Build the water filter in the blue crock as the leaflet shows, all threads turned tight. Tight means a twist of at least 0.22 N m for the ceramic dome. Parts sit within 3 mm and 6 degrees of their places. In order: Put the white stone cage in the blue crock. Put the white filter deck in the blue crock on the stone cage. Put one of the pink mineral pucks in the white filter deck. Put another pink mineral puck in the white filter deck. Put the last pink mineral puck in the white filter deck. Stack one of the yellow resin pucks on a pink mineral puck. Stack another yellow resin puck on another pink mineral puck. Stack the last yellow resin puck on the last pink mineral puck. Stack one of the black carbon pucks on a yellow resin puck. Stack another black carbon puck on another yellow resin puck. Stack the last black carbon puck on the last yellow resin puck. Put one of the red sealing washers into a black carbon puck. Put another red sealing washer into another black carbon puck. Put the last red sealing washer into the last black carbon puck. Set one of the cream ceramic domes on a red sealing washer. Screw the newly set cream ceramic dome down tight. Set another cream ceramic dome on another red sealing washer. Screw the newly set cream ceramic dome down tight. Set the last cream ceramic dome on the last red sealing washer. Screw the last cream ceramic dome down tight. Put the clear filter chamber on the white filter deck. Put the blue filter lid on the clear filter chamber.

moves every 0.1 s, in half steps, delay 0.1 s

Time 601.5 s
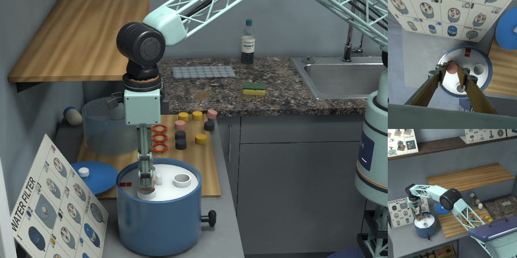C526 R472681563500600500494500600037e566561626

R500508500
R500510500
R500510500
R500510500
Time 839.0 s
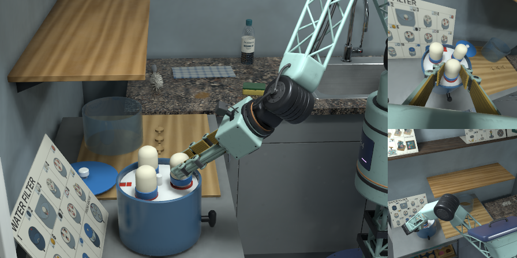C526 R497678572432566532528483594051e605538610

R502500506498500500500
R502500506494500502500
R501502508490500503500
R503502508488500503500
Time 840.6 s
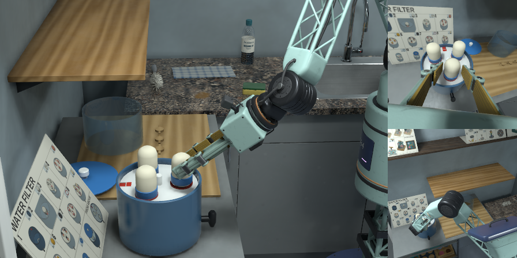C526 R498680576429567521528500596065e606533615

R498500502500502496500
R494502504497502484500
R490502505492500471500
R492498505488500465500
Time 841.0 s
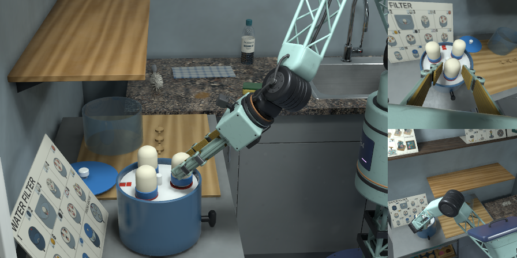C526 R497681576434572521529499596065e605532617

R494496502488498465500
R496496500488498465500
R496498500487500463500
R494500500487500463500
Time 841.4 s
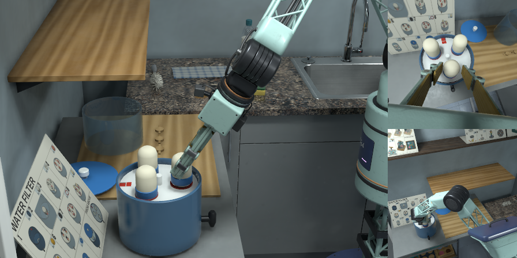C526 R496680577454587515529499596065e600529625

R494500502487500463500
R496498502487500463500
R496498502487498463500
R496500500487498461500
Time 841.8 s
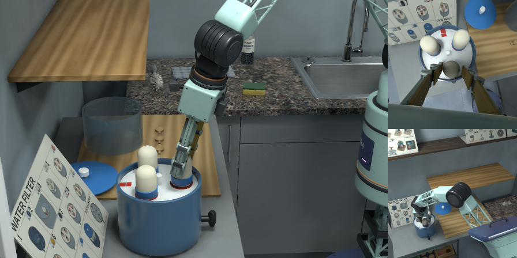C526 R495679577478597508529499596065e592532631

R496502500487500461474
R496502498490500473500
hold
hold
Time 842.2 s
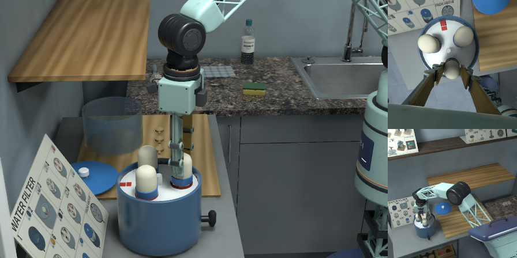C526 R494680577500600501528499596052e581539635

R502500502498502500500
R500500502498528500500
R500500502498560500500
R500500500498576500500
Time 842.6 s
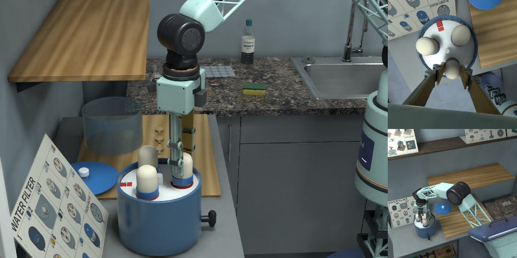C526 R494680577500600501543499590051e580539635

R500500500498578500500
R500500500498578500500
R500500500500580500500
R500500500500580500500
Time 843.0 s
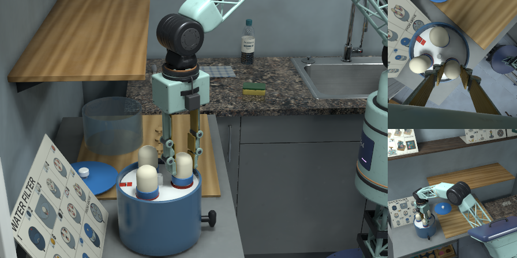C526 R494680577501600501587499550051e580539635

R498500500500578502500
R498500500500578502500
R498500500500578502500
R498500500500578502500
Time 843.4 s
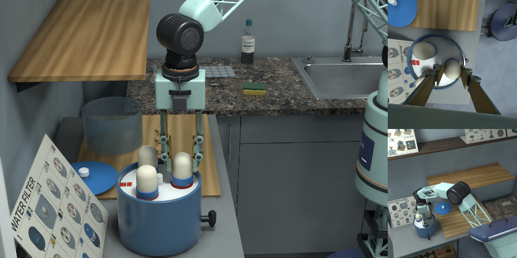C526 R494680577501600500600499490051e580539635

R498500500500578502500
R498500500500576502512
R498500500500552502500
hold
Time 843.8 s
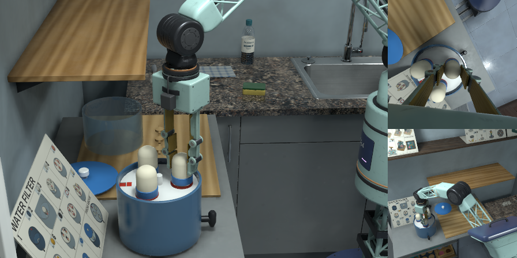C526 R495680577501600499578499438051e580539636

R500500500500502500500
R502498498500496500500
R500500500500472500500
R500500500500440500500
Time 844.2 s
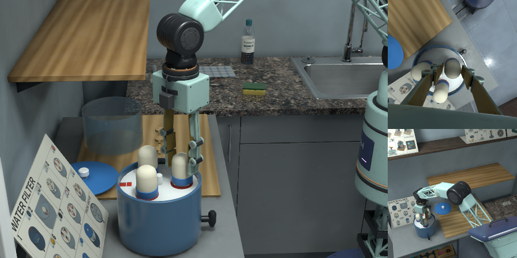C526 R494680577501600499578499438063e580539636

R500500500500424500500
R500500500500420500500
R500500500500420500500
R500500500500420500500
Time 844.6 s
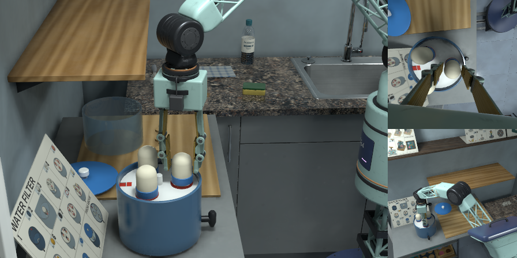C526 R494680577501600500600499490063e580539636

R500500500500422500500
R500500500500422500500
R500500500500422500500
R500500500500422500500
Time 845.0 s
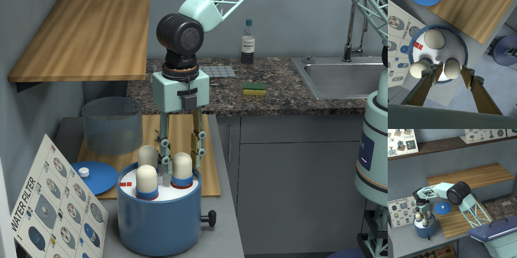C526 R494680577501600500590499543063e580539635

R500500500500422500500
R500500500500420500500
R500500500500420500500
R500500500500422500500
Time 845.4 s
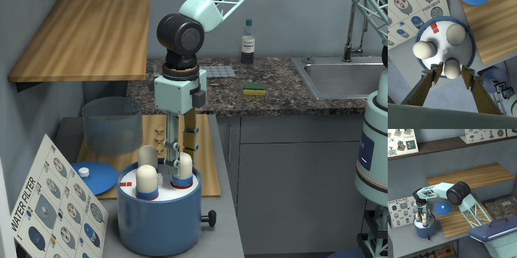C526 R494680577500600500542499591063e580539635

R500500500500422500500
R500500500500422500500
R500500500500422500500
R500500500500422500500
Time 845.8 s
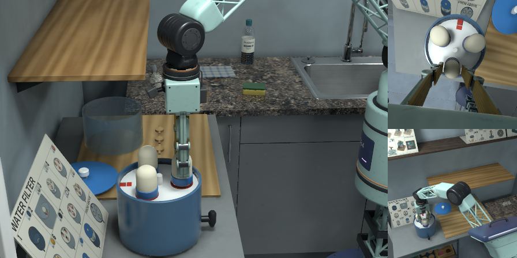C526 R494680577500600501483499599063e580539635

R500500500500422500500
R500500500500422500500
R500500500500420500500
R500500500500420500500
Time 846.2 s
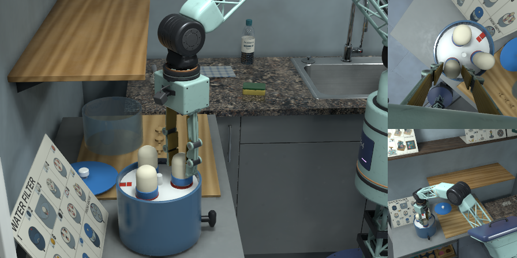C526 R494680577500600501435500576063e580539635

R500500500500422500500
R500500500500422500500
R500500500500422500500
R500500500500422500500
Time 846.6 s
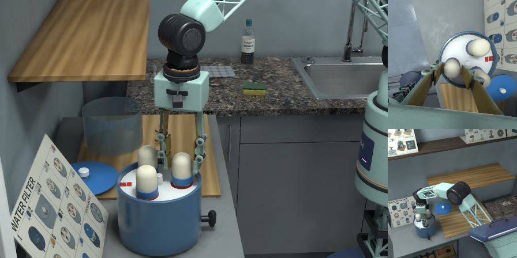C526 R494680577500600500403500524063e580539635

R500500500500422500500
R500500500500422500500
R500498500500422500500
R500500500500422500500
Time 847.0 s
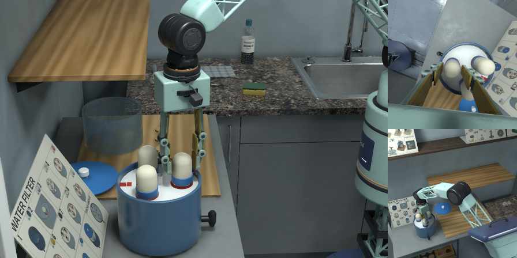C526 R494680577500600500407500464063e580539635

R500500500500422500500
R500500500500422500500
R500500500500420500500
R500500500500420500500
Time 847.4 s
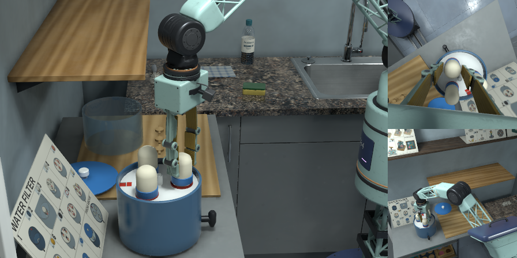C526 R494680577500600500450500413063e580539635

R500500500500422500500
R500500500500422500500
R500500500500422500500
R500500500500428500476
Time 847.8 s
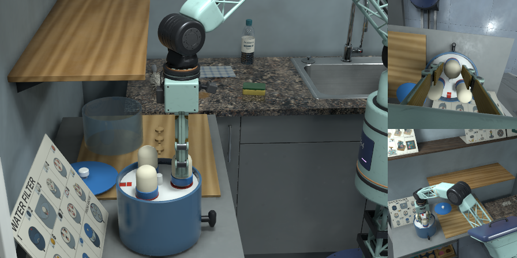C526 R494680577500600500510500400063e580539635

R500500500500456500500
R500500500500486500500
hold
hold
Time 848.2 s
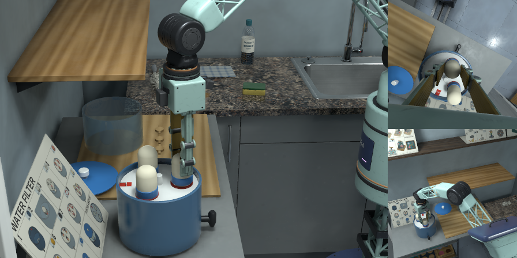C526 R494680577500600500537500407052e580539635

hold
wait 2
R500500500500534500500
R500500500500568500500
R500500500500578500500
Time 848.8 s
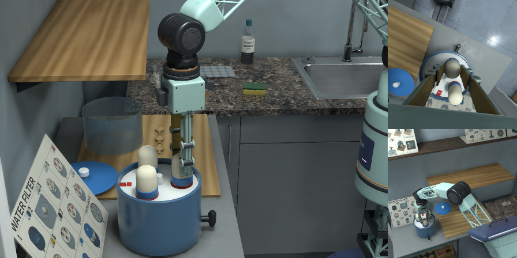C526 R494680577500600500526500404051e580539635

R500500500500578500500
R500500500500578500500
R500500500500578500500
R500500500500580500500
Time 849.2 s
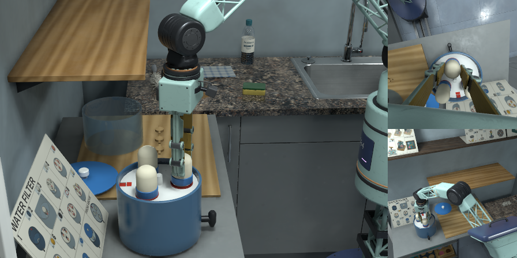C526 R494680577500600500466500406051e580539635

R500500500500580500500
R500500500500578500500
R500500500500578500500
R500500500500578500500
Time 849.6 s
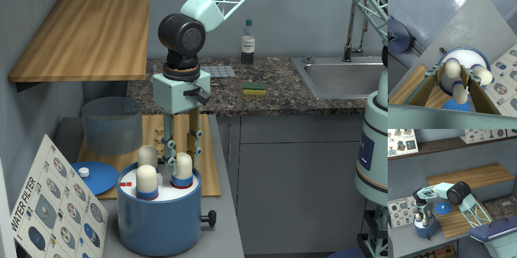C526 R494680577500600500418500443051e580539635

R500500500500578500500
R500500500500580500500
R500500500500580500500
R500500500500578500500
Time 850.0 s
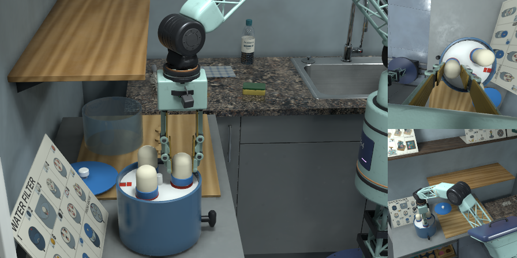C526 R494680577500600500400500500051e580539635

R500500500500578500500
R500500500500578500500
R500500500500580500500
R500500500500580500500
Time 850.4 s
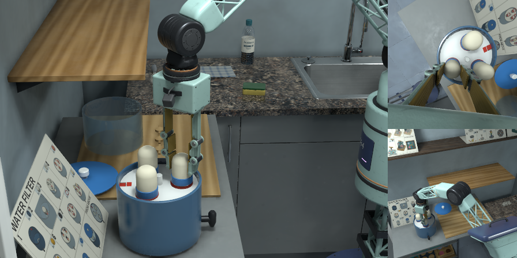C526 R494680577500600500414500551051e580539635

R500500500500578500500
R500500500500578500500
R500500500500578500500
R500500500500578500500
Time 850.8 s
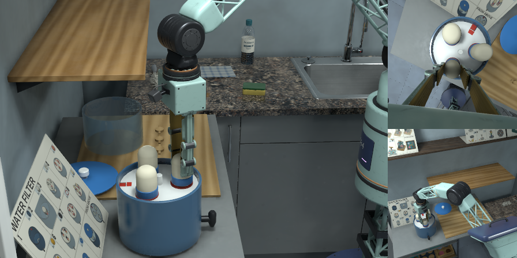C526 R494680577500600500466500594051e580539635

R500500500500578500500
R500500500500580500500
R500500500500580500500
R500500500500578500500
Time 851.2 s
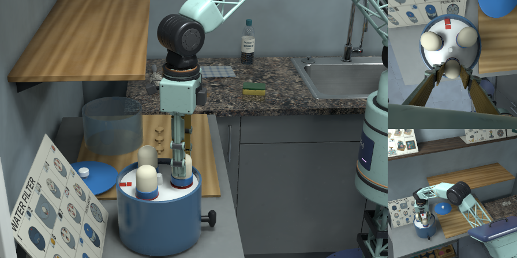C526 R494680577500600500527500596051e580539635

R500500500500578500500
R500500500500578500500
R500500500500578500500
R500500500500580500500
